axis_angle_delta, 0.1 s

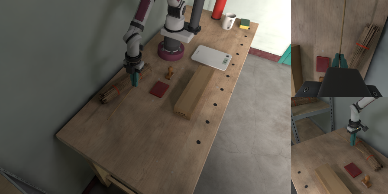R 433 9 108, 1 0 -100, 5 -100 0, 5. Camera 921 354 745, -54 -32 -78, -51 86 1

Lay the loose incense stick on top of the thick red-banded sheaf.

position: -4.6 -3.1 -0.1; rotation: -0.03 0.06 -1.00 7.5; gripper: 0.6
